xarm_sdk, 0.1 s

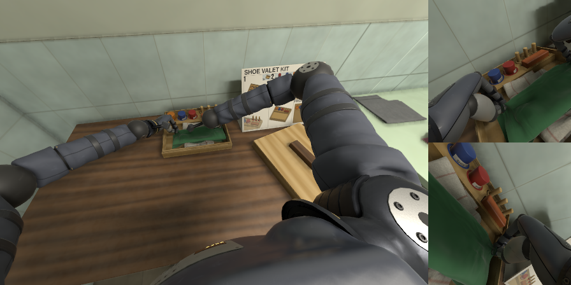R 604 -255 53, 6 -41 -91, 97 -18 15, 0, tips 15 36 126, 17 48 125, 6 47 125, -10 43 56, -22 42 51. L 651 -40 53, 6 -40 -91, -88 41 -24, 0, tips 13 -39 124, 19 -49 125, 3 -49 125, -10 -43 56, -22 -42 51. Base. Head -22 52. Camera 120 -29 582, 57 -23 -79, -38 -92 0
right.set_servo_cartesian([603.6, -254.5, 53.2, 170.9, 22.7, 75.9])
right.set_gripper_position(0)
right.move_thumb(15.5, 35.7, 125.7)
right.move_index(17.4, 48.1, 124.7)
right.move_middle(6.3, 47.0, 125.5)
right.move_ring(-10.0, 43.0, 55.9)
right.move_little(-21.8, 41.5, 51.0)
left.set_servo_cartesian([650.8, -40.3, 53.0, -165.2, -19.3, -119.8])
left.set_gripper_position(0)
left.move_thumb(13.1, -39.4, 123.9)
left.move_index(18.7, -49.2, 125.1)
left.move_middle(2.8, -48.9, 124.9)
left.move_ring(-10.0, -43.1, 56.0)
left.move_little(-21.7, -41.6, 50.9)
base.move(0.0, 0.0, 0.0)
head.move(-22.3, 52.0)

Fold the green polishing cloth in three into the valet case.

right.set_servo_cartesian([605.7, -255.4, 37.0, 170.6, 22.6, 75.9])
right.set_gripper_position(2)
right.move_thumb(18.2, 66.8, 112.5)
right.move_index(19.8, 35.0, 119.1)
right.move_middle(4.3, 34.1, 117.5)
right.move_ring(-10.1, 43.3, 55.8)
right.move_little(-21.4, 41.5, 51.0)
left.set_servo_cartesian([652.4, -39.8, 37.8, -165.1, -19.2, -119.8])
left.move_thumb(17.9, -63.7, 112.9)
left.move_index(19.5, -35.2, 119.0)
left.move_middle(5.2, -37.5, 118.6)
left.move_ring(-10.2, -42.7, 55.5)
left.move_little(-21.2, -41.4, 51.1)
